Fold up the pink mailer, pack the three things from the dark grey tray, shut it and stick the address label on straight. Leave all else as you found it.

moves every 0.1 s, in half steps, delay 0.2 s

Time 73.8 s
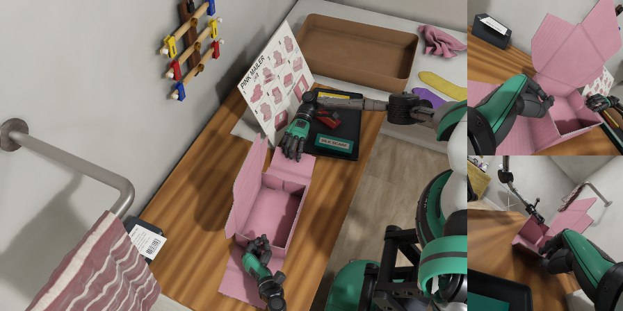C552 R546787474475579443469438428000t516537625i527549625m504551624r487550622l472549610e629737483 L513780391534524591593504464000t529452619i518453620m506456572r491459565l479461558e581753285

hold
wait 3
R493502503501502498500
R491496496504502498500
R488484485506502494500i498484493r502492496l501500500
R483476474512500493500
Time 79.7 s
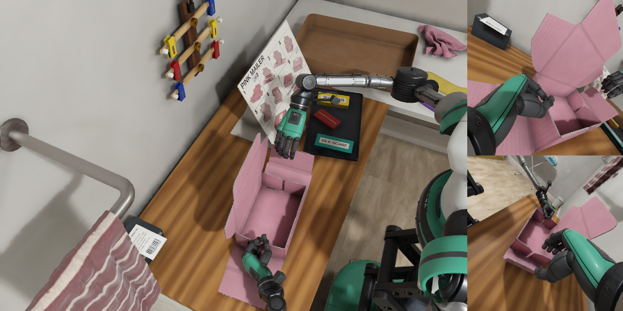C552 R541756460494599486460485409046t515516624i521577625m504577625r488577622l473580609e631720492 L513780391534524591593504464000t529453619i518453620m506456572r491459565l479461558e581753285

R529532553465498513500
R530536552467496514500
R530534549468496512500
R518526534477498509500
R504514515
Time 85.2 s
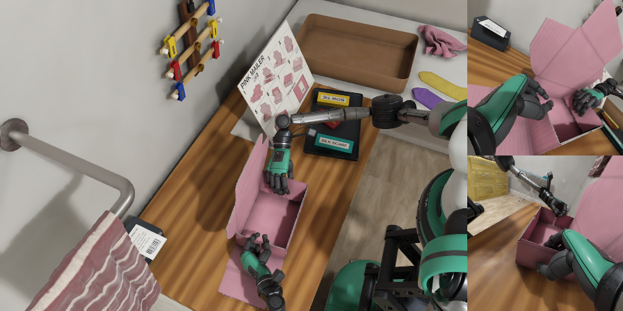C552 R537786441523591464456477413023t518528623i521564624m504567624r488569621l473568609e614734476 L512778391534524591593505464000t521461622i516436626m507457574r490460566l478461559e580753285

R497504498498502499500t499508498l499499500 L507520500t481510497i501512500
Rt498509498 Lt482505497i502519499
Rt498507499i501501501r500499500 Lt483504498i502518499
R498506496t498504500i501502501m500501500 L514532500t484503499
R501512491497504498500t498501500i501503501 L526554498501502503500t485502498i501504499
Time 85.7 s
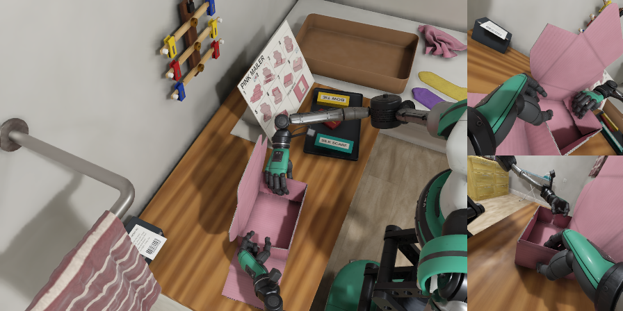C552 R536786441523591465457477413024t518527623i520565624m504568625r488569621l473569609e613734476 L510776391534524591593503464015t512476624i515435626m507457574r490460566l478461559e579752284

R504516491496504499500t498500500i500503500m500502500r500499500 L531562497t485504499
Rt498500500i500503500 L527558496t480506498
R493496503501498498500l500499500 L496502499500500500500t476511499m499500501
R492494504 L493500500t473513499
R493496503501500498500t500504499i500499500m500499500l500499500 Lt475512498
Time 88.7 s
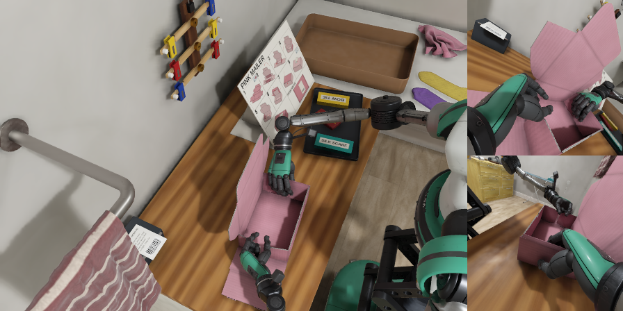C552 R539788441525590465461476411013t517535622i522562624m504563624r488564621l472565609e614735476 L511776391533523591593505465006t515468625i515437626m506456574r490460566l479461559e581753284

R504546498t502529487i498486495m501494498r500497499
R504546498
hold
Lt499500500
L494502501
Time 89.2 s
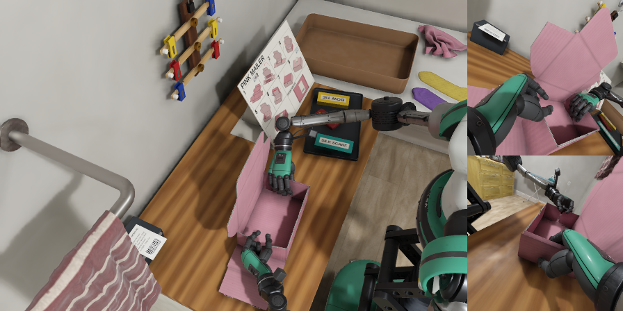C552 R539789441523591466462476411006t520540620i520560623m505560623r488561620l472565608e614735475 L512774391533523591593506465006t516468625i515438626m506456574r490460566l479461560e581753284

Rt499521489r500499500
Ri500487495
hold
Rt499520490r500499500
hold
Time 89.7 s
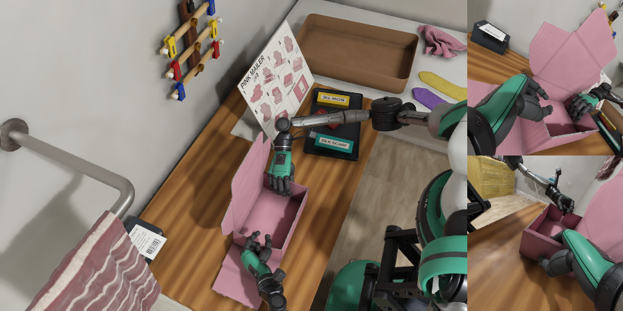C552 R539789441522592466463476410002t521542619i520560624m505559623r488559620l471565608e614735475 L512774390533523591593506465006t515468625i515438626m506456574r490460566l479461560e581752284

Rr500499500
hold
R507542497r500499500 L496500502
R507552497 L496494502
L495488504
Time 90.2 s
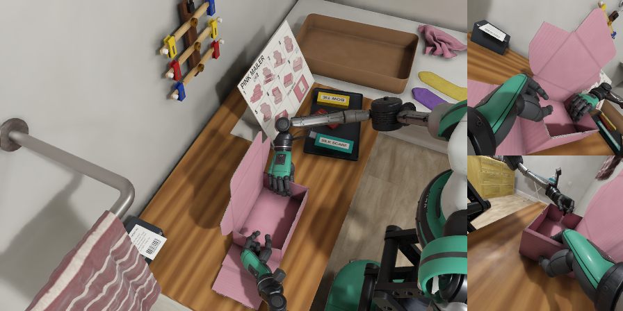C552 R539789441522592466463476410002t521542620i520560624m505559623r488559620l471565608e614735475 L512774390533523591593506465006t515468625i515438626m506456574r490460566l479461560e581752284

R494504501500500500500r500498500 L493504503
R493504503
Rt498522490i500482494m500492498
R500506500i500481493r500498500 L500498500
hold
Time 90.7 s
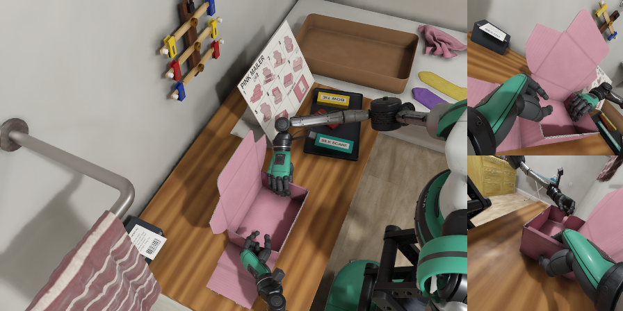C552 R537789441521592467464476410002t521544619i520562624m505560623r488558620l472565608e614735475 L511774391533523591593505465006t515468625i515438626m506456574r490460566l479461560e581752284

Rt499522488i499480492m500492496r500497499
R507516500496502492500 L497490501
R516528498496506485500 L494474501498500499500
R518536498495506482500 L494466501
R518538498 L496476502
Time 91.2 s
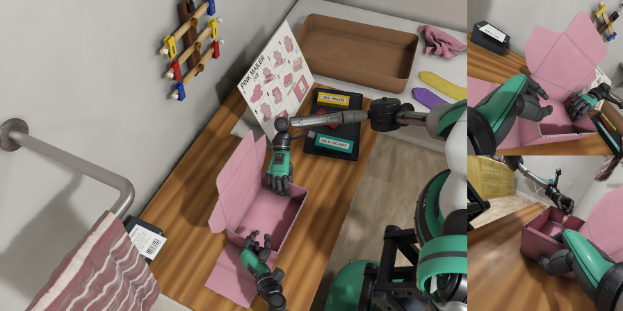C552 R537789441522591465462475411002t521544620i521561625m504559624r488557620l472565608e613736475 L511772391533524591593505465006t515468625i515438626m506456574r490460566l479461560e580751283

R518540498 L498488503
hold
hold
R517540497t499522489i499482493m500493497
R517542497t499511496i500491498m500496499r500499500
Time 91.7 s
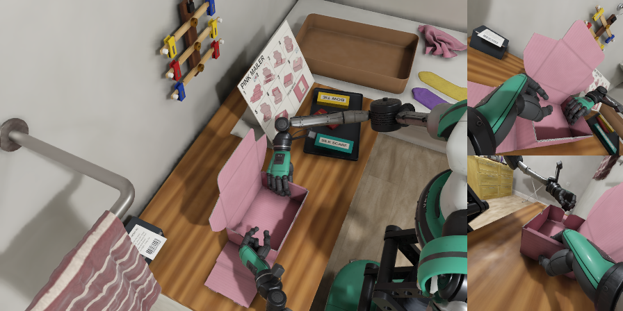C552 R538789441522591465461475411002t521544620i521561625m504559624r487558621l472564608e614736475 L511768391533524591593505465006t515468625i515438626m506456574r490460566l479461560e578749281

Rt500499500i501500500m501500500r500501500
R517544497i501501500m500501500l500501500
R518546498t500498500i500501500m500502500r500502500l500502500
R518556498t500499500i500502500m500503500r500503500l501503500
R518562498t499498500i500503500m500504500r500504500l501504500
R519548501t497489502i500506500m500506500r500509500l502508500
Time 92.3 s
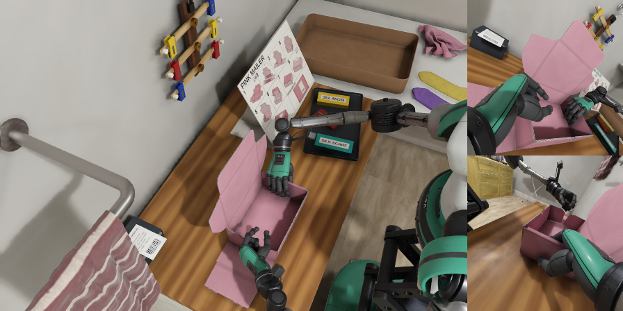C552 R537790441521591465462475411006t521541620i521563625m504561624r487559621l470565608e614736475 L511768390533524591593505465006t515468625i515438626m506456574r490460566l479461560e578749281

R495502504499500497500t496493502i500499500m500500501r500503500l503503500
Rt496495502l504501500
Rt499501501l504498500
Rl502497500
hold
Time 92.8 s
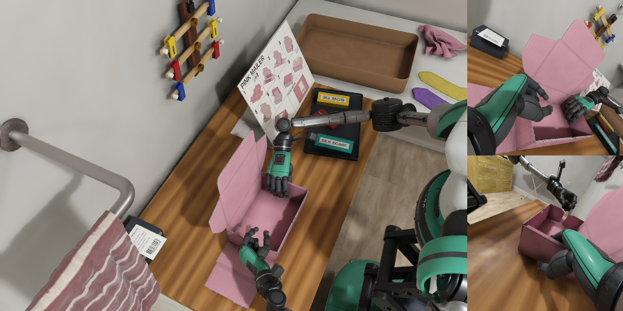C552 R536790441517593467463475411017t517532623i521564625m505564625r487565621l472570609e615737475 L510768391533524591593505465006t515468625i515438626m506456574r490460566l479461560e578749281

R507510500497500491500t500501500l500498501
R519520501495500482500 L498502499
R524522500493500478500l500499500
R522516500496500481500l500499500
R516510501
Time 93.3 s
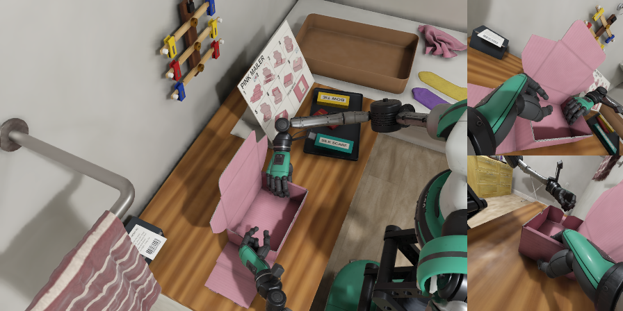C552 R537790441522591464461474412014t518534623i521563625m505563625r487564621l472567609e614736474 L511768390533524591593505465006t515468625i515438626m506456574r490460566l479461560e578749281

R513504502
R512502501l502500500
hold
R506504499l502500499
hold
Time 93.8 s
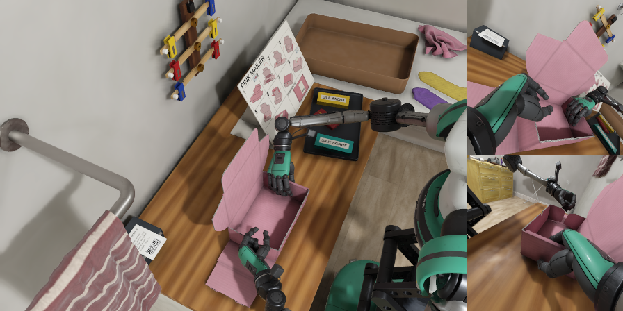C552 R539789441526589464460476412014t518534623i521564625m505563625r487564621l472567609e614736475 L510768390533524591593505465006t515468625i515438626m506456574r490460566l479461560e578749281

Rl502501499
Rl501501500
L502500501
L503500499
L503498499
L503498499
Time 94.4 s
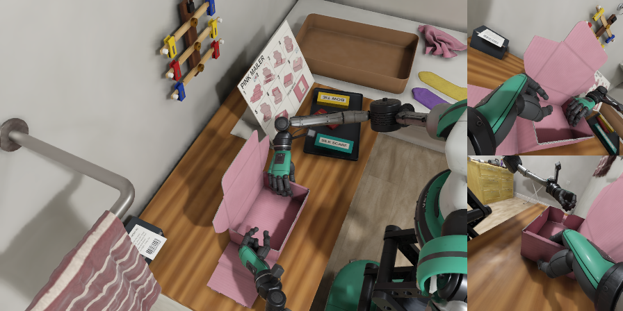C552 R539788441527589464460476412014t518534623i521564625m505563625r487564621l473567609e614736475 L511768390533524591593505465006t515468625i515438626m506456574r490460566l479461560e578749281

L502500501
hold
Rt500498500i500501500m500502500r500502501l500502501 L500500500
R503500499507498504500t499491501i500507500m500508500r500508501l500507501 L501492488496508509500t500506500i500494500
R501494498515494513500t498487501i500510500m500511500r500510501l500509501 L499484473489516519500t500511500i500489500
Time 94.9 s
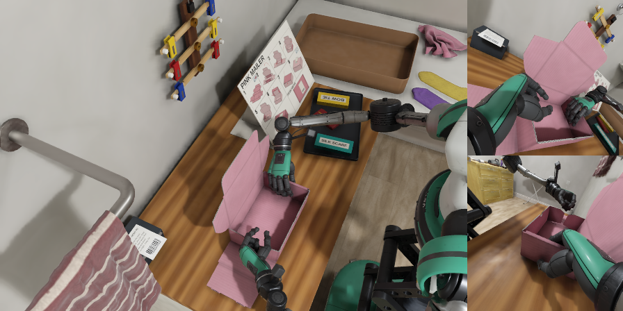C552 R539788441527589464460476412014t518534623i521564625m505563625r487564621l473567609e614736475 L511768390533524591593505465006t515468625i515438626m506456574r490460566l479461560e579749281

R499486497522490517500t498488501l500510500 L496482463488522525500
R497480498524490518500r500504500l500505499e512478522 L494484462487524527500
R495480497524490521500i500502500l500501499 L491490470487524527500
R497482498524490521500 L490494479488524528500
R497484498524490521500l500499500 L492498487488524528500
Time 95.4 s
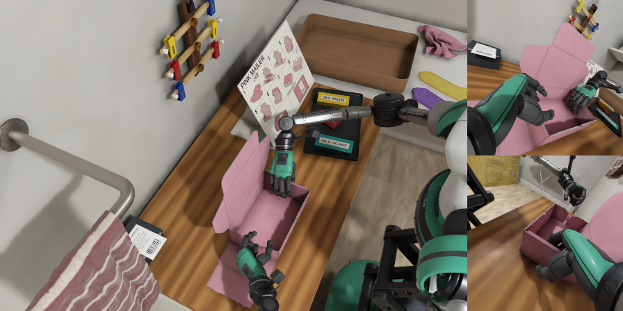C552 R539786441517596480468486406038t516520624i521574625m505574625r487574622l472578609e617734478 L511765383541539583585517450021t515478625i515428626m506456574r490460566l479461560e577746278

R497484498525490520500 L492498490489524527500
R498488499517492514500 L493500493492516519500
L498500496
R500500500
hold
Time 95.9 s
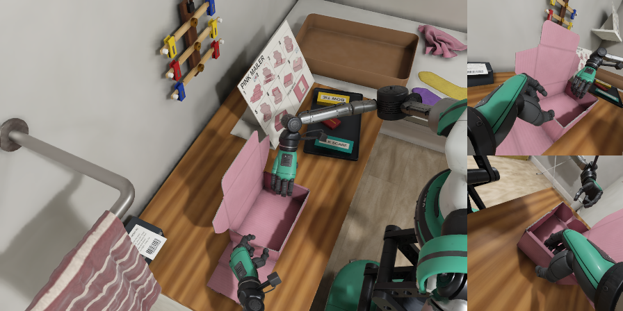C552 R537783441503600499477500403039t516520624i521574625m505574625r487575622l472577609e619730482 L509765379545554571570528434022t515479625i515427626m506456574r490460566l479461560e572744281

hold
L500500500
hold
R506498499
R506496499
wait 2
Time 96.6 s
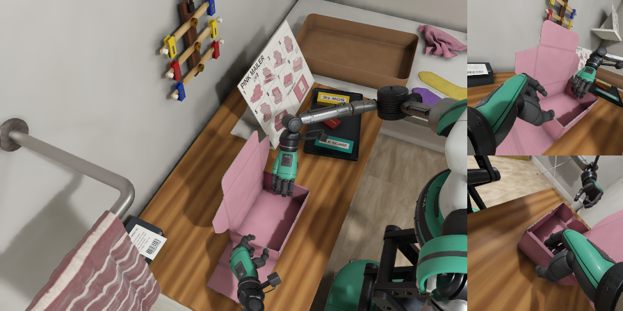C552 R538783441503600499477500403039t516520624i521574625m505574625r487575622l472577609e620730483 L509765379545554571570528434022t515479625i515427626m506456574r490460566l479461560e572744281

hold
R496500499502500504500t499503500i500497500m499497500r500496500l500496500 L496500495495510511500
R492500502503500507500t499504500i500496500m499496500r500495500l500494500 L492502490490518522500
Ri500496500m500496500r500495500l500494500 L491502489488524528500
Rt500504500i500496500m500496500r500495500l500494500 L491502489488524528500
Ri500496500m500496500r500495500l500495500 L491502489488524528500
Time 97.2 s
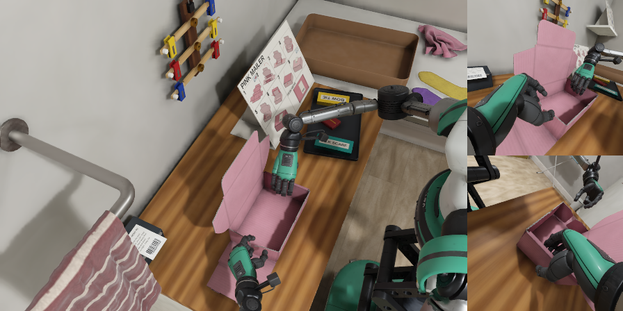C552 R537782441500600500477500403034t515523624i521571625m504571625r487571622l472573609e620730483 L508766378545562565562531428022t515479625i515427626m506456574r490460566l479461560e569743282

Rt500503500i500496500m500496500r500495500l500495500 L491502489488524528500
Rt500503500i500496500m500496500r500495500l500495500 L491502489488524528500
Rt500504500i500496500m500496500r500495500l500495500 L492502487488524528500
Rt500504500i500496500m500496500r500495500l500495500 L492504487488524528500
Rt500504500i500496500m500496500r500495500l501495500 L492504487488522528500
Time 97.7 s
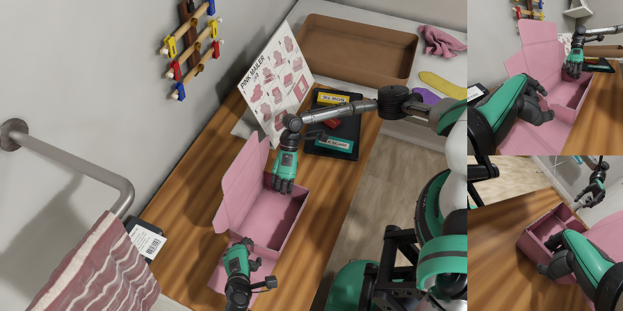C552 R536782441500600500477500403024t515527624i521566625m504565625r487563622l472565609e620730483 L505767375539578549536535414022t515479625i515427626m506456574r490460566l479461560e563740286

Rt500504500i500496500m500496500r500495500l501495500 L493502488488522528500
Rt500504500i500496500m500496500r500495500l500495500 L493502488488524528500
Rt500504500i500501500m500496500r500494500l500495500 L493502488488524528500
Rt500504500i500502500m500496500r500494500l500495500 L492504490489524527500
R500500500t500504500i500502500m500496500 L493504488488524528500e487484501
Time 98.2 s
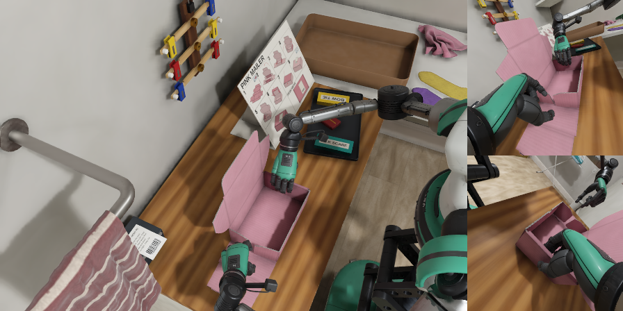C552 R536782441500600500477500403012t515533624i521560625m504559625r487556622l472557609e620730483 L503768371526591533509532406022t515479625i515427626m506456574r490460566l479461560e559737288

R500502500t500499500m500496500 L493504488488524528500e488482499
R500506500t500499500m500495500 L493504488488522528500
R500510500t500507498i500497499m500499499r500503500l500503500 L493504488488522525500
R500514500t501518494i500491497m500497498 L496502492492514516500
R500512500t503528489i499487496m501495497
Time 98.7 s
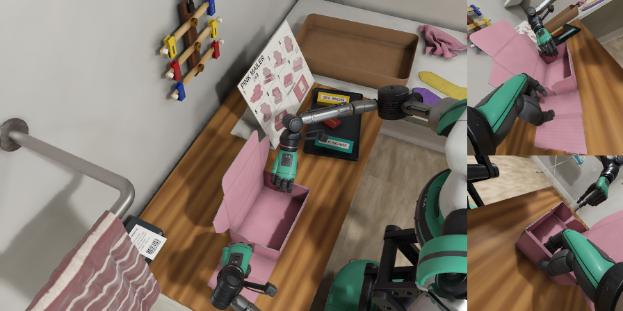C552 R536783441500600500477500403010t515534624i521562625m504555626r487551622l472553609e620730483 L501770368510597521485522404022t515479625i515427626m506456574r490460566l479461560e557734288

R501510498t503526489i499488496m501493497r500500499
Rm501493496r501498499 L500500500
Rt502524489i500488495m500492496r501497499
Rr501497499
Rr500498499
hold
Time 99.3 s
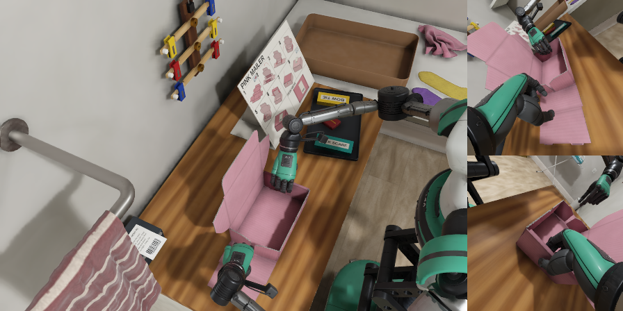C552 R536784442499600500477500403004t516538623i521559624m504555624r488552621l472556609e620731482 L500770367504599516478517404022t515479625i515427626m506456574r490460566l479461560e556733288

hold
L498500499
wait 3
R501502498501496498500
R501498498500494500500
R499496497500492500500
R501496498500490500500
R501498498500490500500
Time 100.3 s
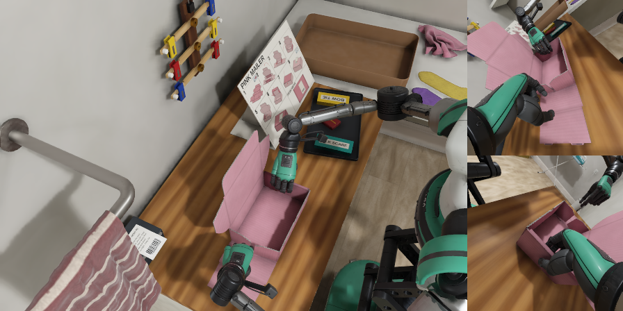C552 R536784442500600500479500402004t516539623i521559624m504555625r488552621l472556609e619730482 L500770367504599517478517404022t515479625i515427626m506456574r490460566l479461560e556733288

R500500500500492500500t500523490i499486495
R500504500
R500508500
R500508500
hold
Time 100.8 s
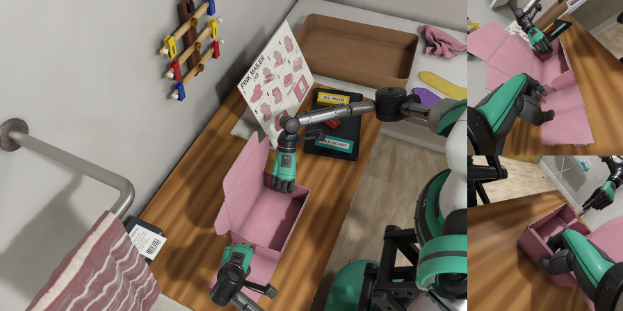C552 R536784441500600500485500401004t517539623i521560625m504555624r488551620l472556609e618730481 L500770367504599517478517404022t515479625i515427626m506456574r490460566l479461560e556733288

hold
hold
R507504504
R514500512500504500500
R524498521501508498500
R533498530501510498500
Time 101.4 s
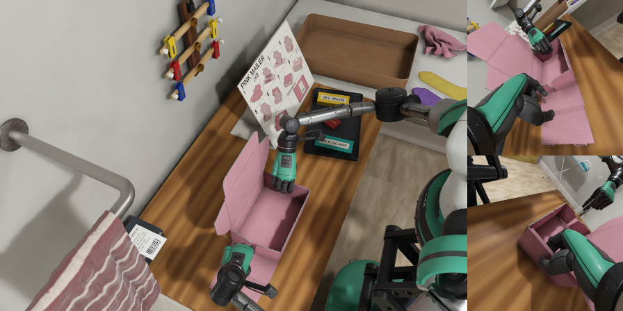C552 R537784442499600500485500401004t516539623i521560625m504555625r488551620l472556609e619730482 L500770367504599517478517404022t515479625i515427626m506456574r490460566l479461560e556733288

R538498533500510500500
R536500529500510500500t499523490
R525506520500508500500
R511510509
R504510505
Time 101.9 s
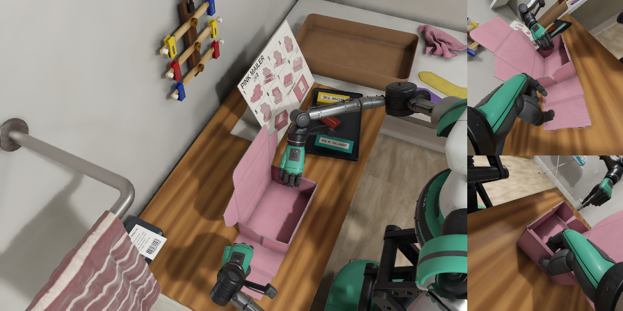C552 R545784449500600500477500403004t516539623i521560625m503555625r488552621l472556609e629729487 L500770367504599517478517404022t515479625i515427626m506456574r490460566l479461560e556733288

Rr500497499
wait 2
Lt500501500i499499500
Lt500508501i499490501
Lt500520501i499478500
Lt500528499i500473498
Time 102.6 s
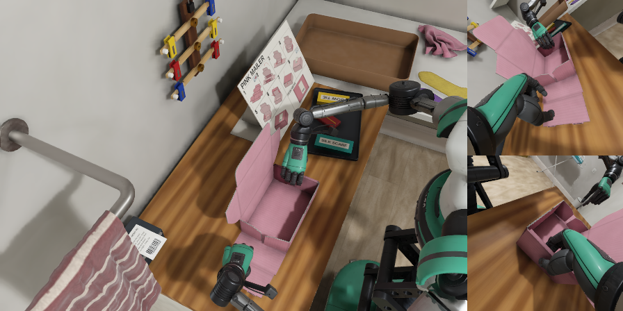C552 R545784449499600500476500403004t515539623i521560625m503555625r487552621l472556609e630730487 L500770367504599517478517404023t515479625i515427626m506456574r490460566l479461560e556733288

Lt501526498i501477497
hold
hold
Rt499522491m501492497
Lt500501500
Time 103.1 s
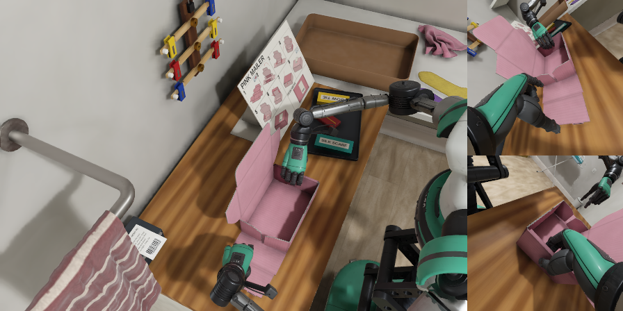C552 R545784449499600500476500403004t515539623i521560625m503555625r487552621l472556609e630730487 L500770367504599517478517404071t515511623i515395624m506456574r490460566l479461560e556733288

L496506499499502502500t500490501i500505501
L486520496496506502500t500485501i500511501
L480530494493508503500t500487501i500511501
L477534494492510502500t500491500i500512496
L477534494492508502500i500513488
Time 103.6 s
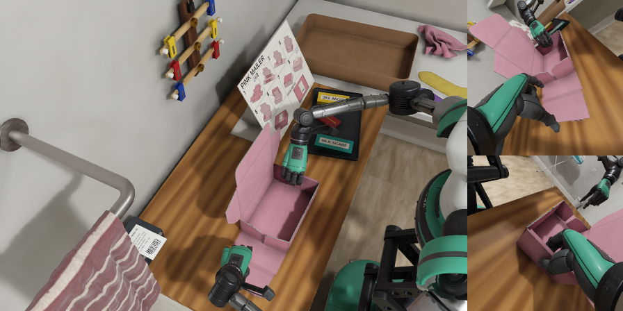C552 R545784449499600500476500403004t515539624i521560625m504556625r487552621l472556609e630730487 L498774366504599514474515404055t516501624i515405625m506456574r490460566l479461560e555734291

L482534495492508502500i500514483
L486532496493506503500t500501497i501510486
L491528499496504502500t500496494i501503493
L494524501t500490486i500501498
L497522501t500488484
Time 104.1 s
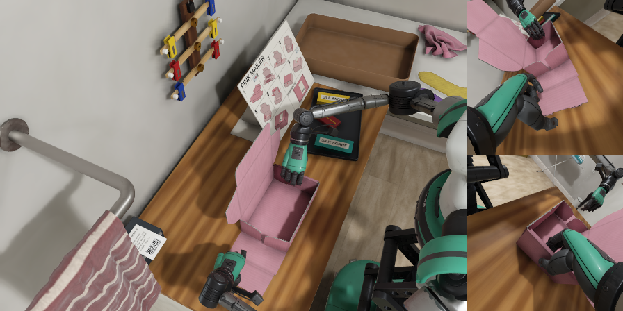C552 R545784449499600500476500403004t515539624i521560625m504556625r487552621l472556609e630730487 L494782364503600508468509406041t516495623i516423608m506456574r490460566l479461560e553735297

L500522500t500491492i500502500
L500522500t500497505i501507499m500500498r500500498l500500498
Rt499521491r501496498 L501522503t500502501i500500501m500500501r500501500l500501500
L499522504t499500498i500501500m501500500r500500499l501500500
L501526503t500493493i501504498m500500498r500499498l500499499
